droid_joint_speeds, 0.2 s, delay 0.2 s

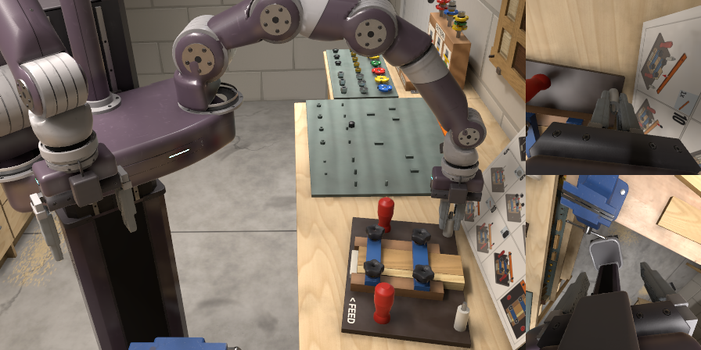R joints -11 -12 36 115 0 41 11, 321 -138 1162, 0 0 -100, 0 -100 0, 94. L joints 48 64 23 57 0 37 -93, 391 557 907, 1 0 -100, 71 71 0, 18. Torso joints 858. Base. Camera 957 -245 1630, -72 44 -54, 55 84 -4

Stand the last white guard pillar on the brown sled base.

[-0.01, -0.01, 0.00, 0.01, 0.00, 0.00, 0.01, 0.00, 0.00, 0.00, 0.00, 0.00, 0.00, 0.00, -0.01, 0.64, 0.000, 0.000, 0.000, 0.00]
